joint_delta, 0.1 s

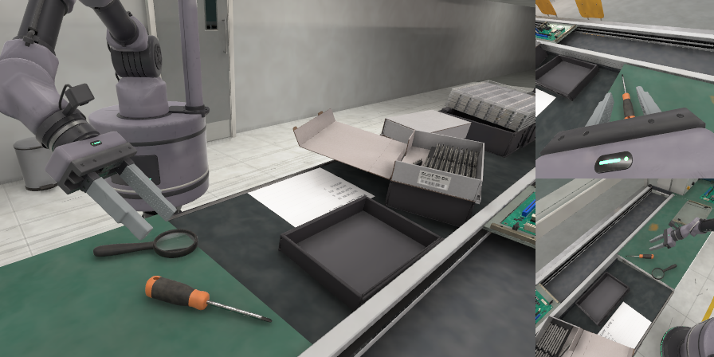R joints -6 50 84 55 57 41, 624 250 183, 22 74 -64, 97 -23 7, 50. Torso joints 110. Camera 1045 439 436, -92 -6 -40, -7 100 1

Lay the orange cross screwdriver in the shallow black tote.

R500496500496501504500 T477
